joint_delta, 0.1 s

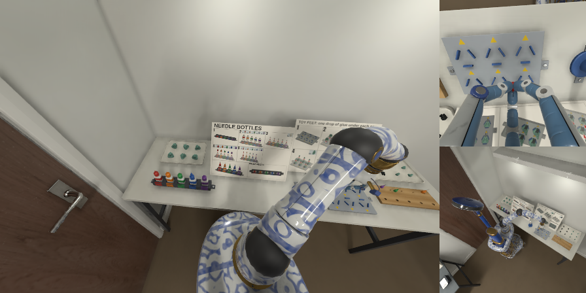R joints 58 48 -24 76 21 61 -124, 233 -528 864, 1 2 -100, 78 63 2, 3, tips 0 -9 145, 8 5 146, -9 5 145. Torso joints 483. Base. Camera 19 136 1507, 67 -14 -73, -20 -98 0

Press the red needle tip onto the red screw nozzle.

R501501500498500502500497t500503499i495497497m504498498 B503509500
